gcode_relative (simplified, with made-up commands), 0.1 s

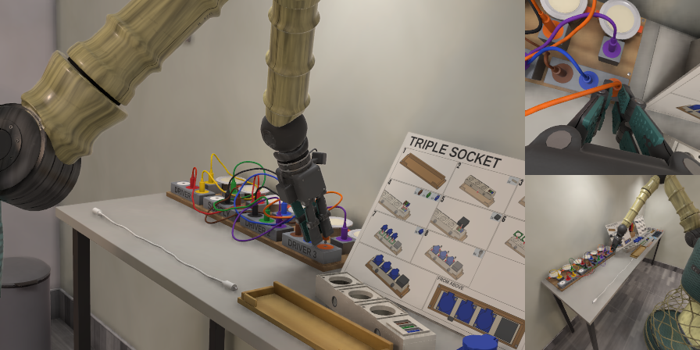R 652 -491 916, 33 -23 -92, -57 -82 0, 12. Camera -927 -932 1422, 92 32 -24, 34 -94 4

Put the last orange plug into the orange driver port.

G91 G1 X0.2 Y-0.3 Z-1.5 A0.0 B0.0 C0.0 S0.0
